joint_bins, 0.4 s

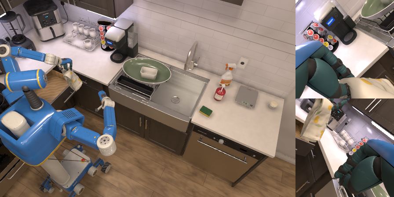R joints -31 101 29 136 126 -22 -32, 419 -194 1122, 25 34 -91, 54 73 42, 0, tips 10 44 120, 23 46 124, 3 52 126. L joints 110 85 -84 135 79 -73 78, 477 161 1196, 7 -1 -100, -100 2 -7, 4, tips 4 -28 123, 21 -43 123, 3 -50 127. Torso joints 655. Base. Camera -294 -999 2468, 53 30 -79, 52 -85 3

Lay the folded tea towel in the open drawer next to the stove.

128 128 128 128 128 128 128 0 128 128 128 128 128 128 128 128 128 128 128 128 128 128 128 128 0 128 128 128 128 128 128 128 128 128 128 121 162 127
